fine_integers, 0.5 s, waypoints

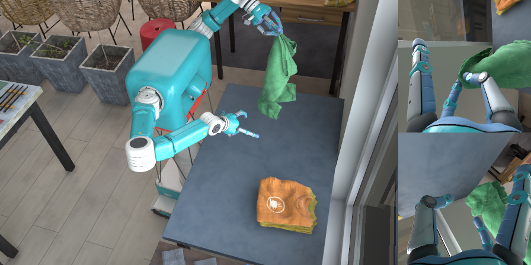R 395 -144 230, 28 71 -64, 28 58 77, 56, tips 0 -34 123, 96 0 108, 0 35 123, -96 0 108. L 476 69 543, 80 -23 -56, -55 -64 -53, 0, tips 0 5 121, 85 0 118, 0 -7 125, -77 0 122. Base. Camera 791 -1125 1369, -35 57 -74, 91 41 -12
39460,-14449,23025,5731,26660,12548,5562,0,-3433,12334,9599,0,10849,0,3468,12317,-9636,0,10830,47632,6854,54310,-23152,12183,-13662,0,0,483,12114,8456,0,11784,0,-688,12536,-7651,0,12179,0,0,0

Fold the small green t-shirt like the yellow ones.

39460,-14457,23030,5732,26658,12546,5565,0,-3432,12323,9585,0,10862,0,3476,12311,-9642,0,10823,47622,6859,54323,-23151,12184,-13661,0,0,-2196,9757,8513,0,11745,0,3586,7688,-7616,0,12196,0,0,1
